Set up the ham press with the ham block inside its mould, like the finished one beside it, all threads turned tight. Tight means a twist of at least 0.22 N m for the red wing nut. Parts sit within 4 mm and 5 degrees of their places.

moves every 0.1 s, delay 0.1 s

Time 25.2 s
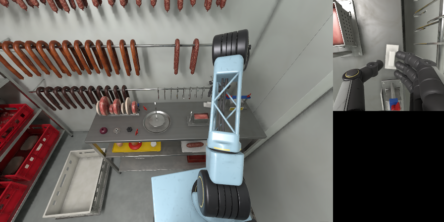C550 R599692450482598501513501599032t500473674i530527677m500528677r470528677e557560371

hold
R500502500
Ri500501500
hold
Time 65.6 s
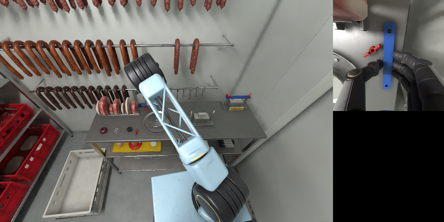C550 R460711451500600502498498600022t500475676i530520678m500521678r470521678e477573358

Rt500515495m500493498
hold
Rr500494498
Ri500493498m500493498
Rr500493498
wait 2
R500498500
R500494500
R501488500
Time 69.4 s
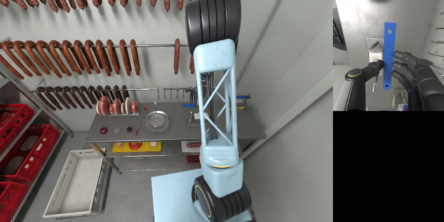C550 R557678418500600502497498600020t500477675i530520678m500520678r470521678e525529340

R518495493e508497497
Re502499500
hold
hold
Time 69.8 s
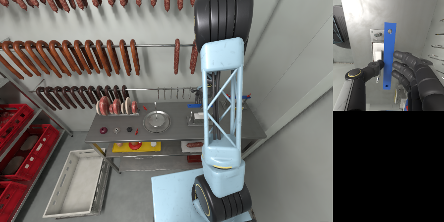C550 R563676416500600502497498600020t500477675i530520678m500520678r470521678e529527338

hold
hold
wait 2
R503501492
R506502484
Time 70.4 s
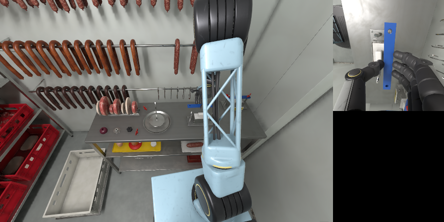C550 R563676416501600502497498600020t500477675i530520678m500520678r470521678e529527338

R507502481
R506502483
R505502487
R504501489
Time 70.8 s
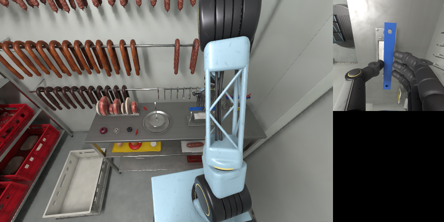C550 R566677408501600502497498600020t500477675i530520678m500520678r470521678e531524335

R502501494
R501503498
R500507500
R500509500
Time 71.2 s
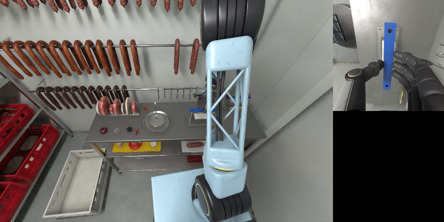C550 R567678407501600502497498600020t500477675i530520678m500520678r470521678e532524334

hold
R500502500
hold
hold
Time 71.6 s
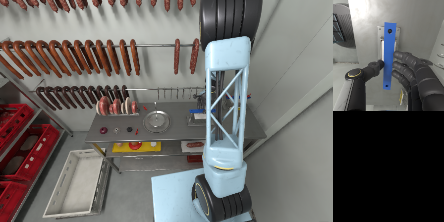C550 R567680407501600502497498600020t500477675i530520678m500520678r470521678e532525336

R500505500
R500509500
R500512500
R500511500
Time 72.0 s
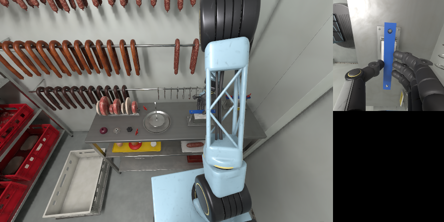C550 R567683407501600502497498600020t500477675i530520678m500520678r470521678e532526337

R500511499
R500509500e498505506
R500506500e498503504
Re498501501
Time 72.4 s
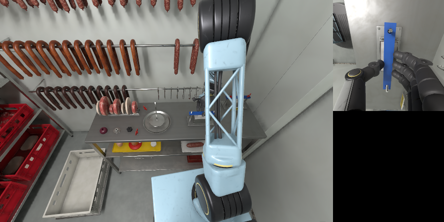C550 R567687407500600502497498600020t500477675i530520678m500520678r470521678e532528340

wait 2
Rt500506498i500496499m500496499r500496499
Rt500501500i500499500m500499500r500499500
Rt500499500i500501500m500501500r500501500
hold
Rt500499500i500501500m500501500r500501500
Ri500501500m500501500r500501500
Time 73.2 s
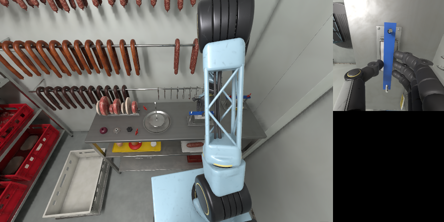C550 R567687407501600502497498600024t500475676i530522678m500522678r470522678e532528341

Rt500496500i500505500m500505500r500505500
Ri500504500m500504500r500504500
Rr500504500
Ri500502500m500502500
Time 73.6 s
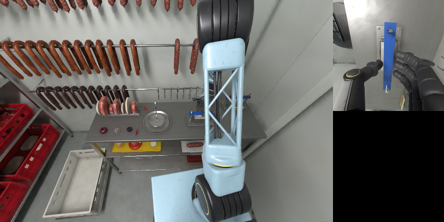C550 R567687407501600502497498600030t500472676i530525678m500525678r470525678e532528341

R500490500500499500500
R499473500500498500500
R491461503500496501500
R476461507500494501500
